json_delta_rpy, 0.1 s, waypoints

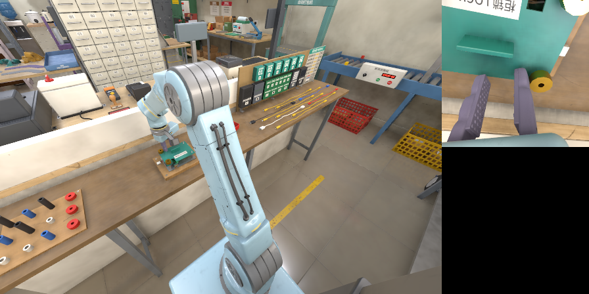R 558 21 69, 0 0 -100, -40 92 0, 28. Base. Camera 7 136 541, 60 -44 -67, -59 -81 0

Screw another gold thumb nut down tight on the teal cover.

{"arm": {"position": {"x": -15.1, "y": 4.8, "z": 0.0}, "rotation": {"roll": 0.0, "pitch": 0.0, "yaw": 13.0}}}
